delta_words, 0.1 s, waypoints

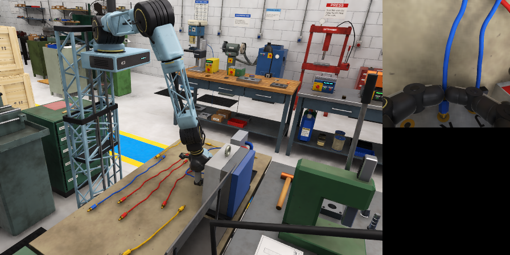R 107 699 1001, 31 93 20, 44 -32 84, 0, tips 0 -15 159, 30 95 176, 0 8 161, -30 94 177. Base. Camera 746, 2 40 92, 100 -5 0

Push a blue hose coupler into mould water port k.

R right 2 near 1 tipaway 0 open 1t500508495m500485491r500499500 B500500500
